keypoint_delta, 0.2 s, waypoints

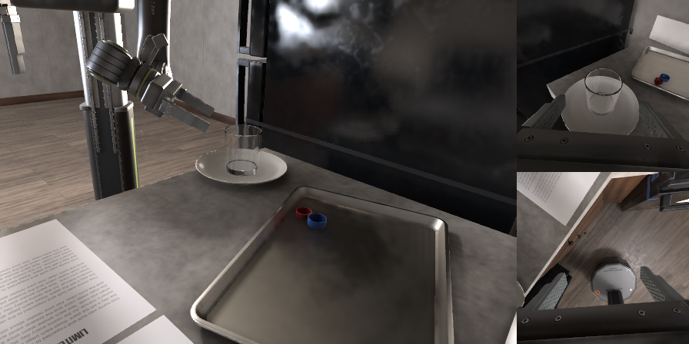R -427 90 572, 0 100 0, -100 0 -4, 110. L -99 196 727, 88 48 4, 4 1 -100, 110. Camera 319, 2 40 92, 100 -6 0

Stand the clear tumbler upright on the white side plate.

R500500500501500500501500500 L485485500500500500499499500
